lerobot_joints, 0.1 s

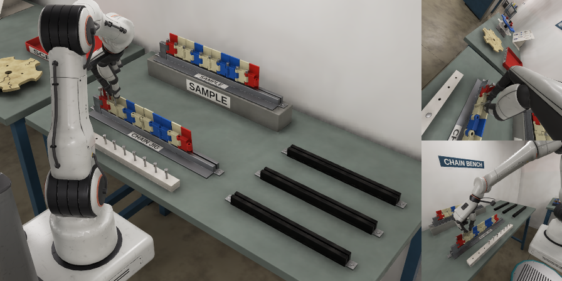R joints -36 13 108 25 37 -87, 506 400 133, 20 -8 -98, 12 99 -6, 0, tips 22 50 177, 23 77 179, 9 64 89, -14 61 79, -31 59 72. Torso joints 516. Base. Camera -471 -874 1097, 60 53 -60, 65 -76 -2
{"j1.pos": -35.5, "j2.pos": 13.4, "j3.pos": 108.0, "j4.pos": 24.8, "j5.pos": 37.2, "j6.pos": -86.8, "grip.pos": 0, "thumb_x.pos": 21.6, "thumb_y.pos": 50.0, "thumb_z.pos": 176.8, "index_x.pos": 23.2, "index_y.pos": 77.4, "index_z.pos": 178.7, "middle_x.pos": 9.0, "middle_y.pos": 63.9, "middle_z.pos": 89.0, "ring_x.pos": -14.2, "ring_y.pos": 60.9, "ring_z.pos": 79.5, "little_x.pos": -31.0, "little_y.pos": 59.1, "little_z.pos": 72.4, "t1.pos": 516.0, "forward.pos": 0.0, "left.pos": 0.0, "turn_left.pos": 0.0}

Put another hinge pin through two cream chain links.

{"j1.pos": -35.2, "j2.pos": 14.1, "j3.pos": 107.8, "j4.pos": 25.7, "j5.pos": 37.3, "j6.pos": -87.7, "grip.pos": 0, "thumb_x.pos": 23.1, "thumb_y.pos": 58.0, "thumb_z.pos": 174.8, "index_x.pos": 24.8, "index_y.pos": 68.1, "index_z.pos": 175.4, "middle_x.pos": 8.9, "middle_y.pos": 63.9, "middle_z.pos": 88.8, "ring_x.pos": -14.4, "ring_y.pos": 61.3, "ring_z.pos": 79.1, "little_x.pos": -30.4, "little_y.pos": 59.1, "little_z.pos": 72.4, "t1.pos": 516.0, "forward.pos": -0.1, "left.pos": 0.0, "turn_left.pos": 0.0}
